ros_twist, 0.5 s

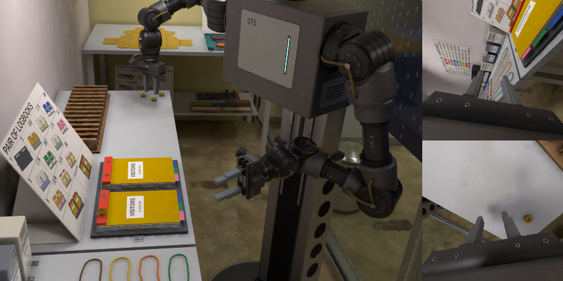R 87 -659 925, -1 0 -100, 30 -95 0, 40. L 366 113 969, 99 -6 -10, -10 1 -100, 40. Base. Camera 1024 861 1616, -57 -68 -46, -78 62 5

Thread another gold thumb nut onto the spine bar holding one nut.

right_twist: {linear: {x: -0.087, y: -0.081, z: -0.008}, angular: {x: 0.00, y: 0.00, z: 0.10}}
right_gripper: {position: 0.040}
left_twist: {linear: {x: 0.000, y: 0.000, z: 0.000}, angular: {x: 0.00, y: 0.00, z: 0.00}}
left_gripper: {position: 0.040}
cmd_vel: {linear: {x: 0.000, y: 0.000}, angular: {z: 0.000}}
